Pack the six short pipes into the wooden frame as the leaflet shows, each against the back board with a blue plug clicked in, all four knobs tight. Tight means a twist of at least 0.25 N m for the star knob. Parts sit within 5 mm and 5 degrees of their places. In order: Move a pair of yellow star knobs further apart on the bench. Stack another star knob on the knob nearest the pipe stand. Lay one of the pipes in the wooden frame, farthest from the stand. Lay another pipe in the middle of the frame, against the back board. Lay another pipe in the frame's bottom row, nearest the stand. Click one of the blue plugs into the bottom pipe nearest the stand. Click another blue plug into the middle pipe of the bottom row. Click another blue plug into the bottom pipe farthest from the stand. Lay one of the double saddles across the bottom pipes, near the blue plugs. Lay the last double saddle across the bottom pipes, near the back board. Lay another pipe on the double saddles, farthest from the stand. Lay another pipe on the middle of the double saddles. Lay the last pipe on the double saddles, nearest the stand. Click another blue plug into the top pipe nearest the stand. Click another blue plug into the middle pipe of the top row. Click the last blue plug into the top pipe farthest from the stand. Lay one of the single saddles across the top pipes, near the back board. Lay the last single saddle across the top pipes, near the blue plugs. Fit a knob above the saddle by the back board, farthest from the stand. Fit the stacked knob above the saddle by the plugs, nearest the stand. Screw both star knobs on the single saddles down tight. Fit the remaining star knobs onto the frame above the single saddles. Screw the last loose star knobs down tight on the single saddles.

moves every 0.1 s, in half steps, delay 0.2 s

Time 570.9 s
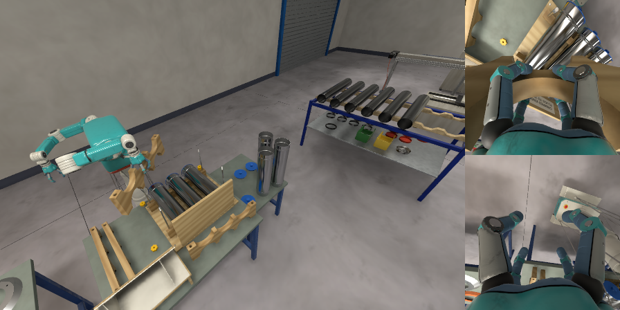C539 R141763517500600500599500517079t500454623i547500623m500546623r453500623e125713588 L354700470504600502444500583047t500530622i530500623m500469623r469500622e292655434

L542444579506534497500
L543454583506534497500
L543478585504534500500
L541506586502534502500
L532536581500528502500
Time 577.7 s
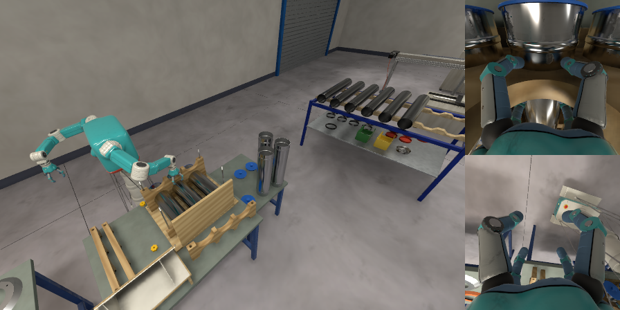C539 R141763517500600500599500517079t500454623i547500623m500546623r453500623e125713588 L374786520500600500505500600075t500544623i544500623m500456623r455500623e351701459

L500470500
L502454500
L502444502
L500434502
L500420500
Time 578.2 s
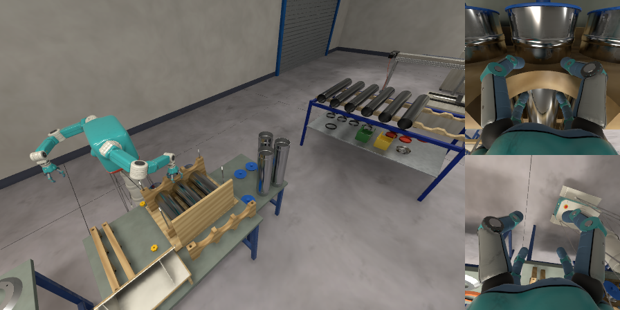C539 R141763517500600500599500517079t500454623i547500623m500546623r453500623e125713588 L374775520500600500505500600075t500544623i544500623m500456623r455500623e350695458

L500412500
L502408500
L502408502
L502410502
L500410500
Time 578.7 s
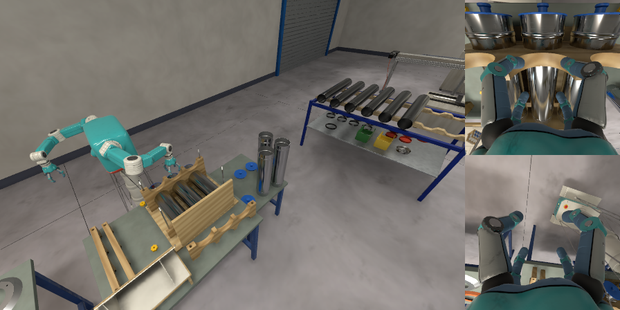C539 R141763517500600500599500517079t500454623i547500623m500546623r453500623e125713588 L374753520501600500505500600075t500544623i544500623m500456623r455500623e348683455

L502410500
L502416500
L502430502
L502452502500502500500
hold
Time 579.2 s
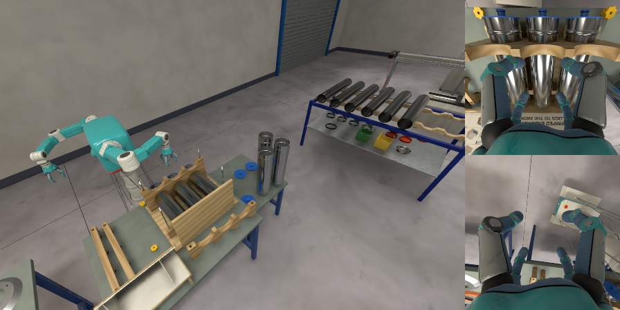C539 R141763517500600500599500517079t500454623i547500623m500546623r453500623e125713588 L374729520500600500505500600075t500544623i544500623m500456623r455500623e345676454

L500496500
hold
hold
hold
hold
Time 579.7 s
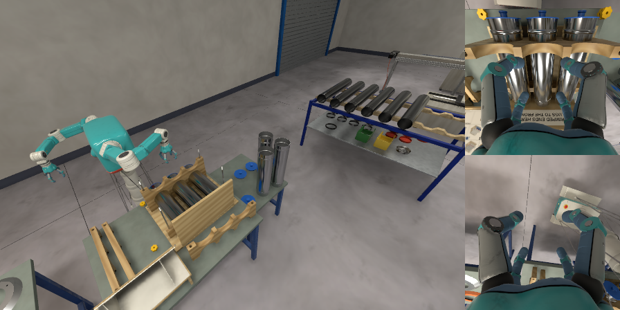C539 R141763517500600500599500517079t500454623i547500623m500546623r453500623e125713588 L374728520500600500506500600075t500544623i544500623m500456623r455500623e345675454

L502500502
hold
hold
hold
R500492500 L500494500
